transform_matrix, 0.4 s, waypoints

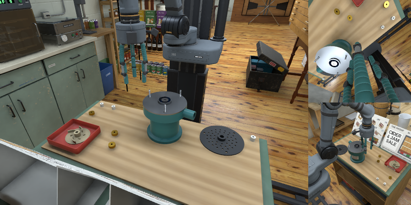R 498 -74 1042, 1 1 -100, 1 -100 -1, 62. Base. Camera 1078 255 1334, -78 -34 -52, -39 92 -2
matrix: 1.000 0.008 0.006 0.498 0.008 -1.000 0.009 -0.074 0.006 -0.009 -1.000 1.042; gripper: 0.062
base: 0.000 0.000 0.000

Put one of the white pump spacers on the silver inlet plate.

matrix: 1.000 0.006 0.002 0.471 0.006 -1.000 0.004 -0.205 0.002 -0.004 -1.000 0.972
